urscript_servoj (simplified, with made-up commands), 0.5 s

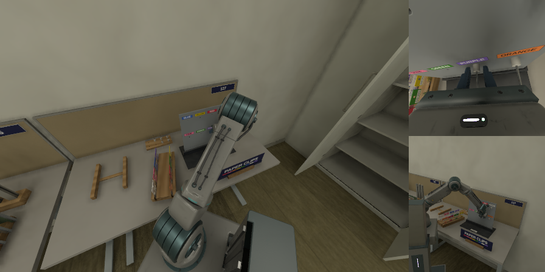R joints 108 45 18 95 50 35 -84, 148 -615 169, 60 -31 -74, -69 -67 -28, 28. Torso joints 610. Base. Head -69 43. Camera -47 72 787, 26 -69 -68, -94 -35 0
servoj([1.8782, 0.7796, 0.3209, 1.6631, 0.8656, 0.6131, -1.4716])
rq_move(189)
set_torso([0.610])
set_base([0.000, 0.000, 0.0000])
set_head([-1.2101, 0.7469])

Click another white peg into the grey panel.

servoj([1.9276, 0.7290, 0.3255, 1.7190, 0.8648, 0.6370, -1.5029])
set_base([0.000, 0.000, -0.0012])
set_head([-1.2072, 0.7468])
